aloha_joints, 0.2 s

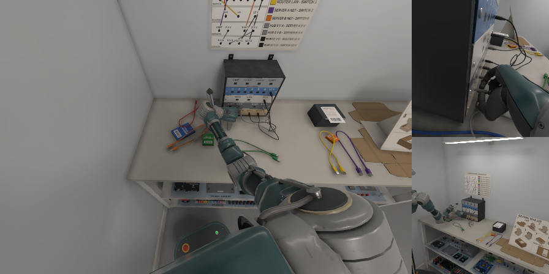R joints 30 10 -8 67 -45 -94 121, 605 -384 23, 36 -40 -84, -43 -87 23, 0, tips 16 41 105, 20 60 108, 7 45 63, -10 43 56, -22 42 51. Torso joints 722. Base. Camera 119 -30 633, 53 -21 -82, -37 -93 0
[0.529, 0.176, -0.138, 1.165, -0.792, -1.644, 2.113, 0.00, 0.016, 0.041, 0.105, 0.020, 0.060, 0.108, 0.007, 0.045, 0.063, -0.010, 0.043, 0.056, -0.022, 0.042, 0.051, 0.722, 0.000, 0.000, 0.000]

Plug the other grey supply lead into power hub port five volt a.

[0.559, 0.163, -0.093, 1.143, -0.753, -1.639, 2.141, 0.00, 0.021, 0.063, 0.089, 0.023, 0.037, 0.092, 0.007, 0.045, 0.063, -0.010, 0.043, 0.057, -0.022, 0.042, 0.051, 0.722, 0.000, 0.000, 0.001]
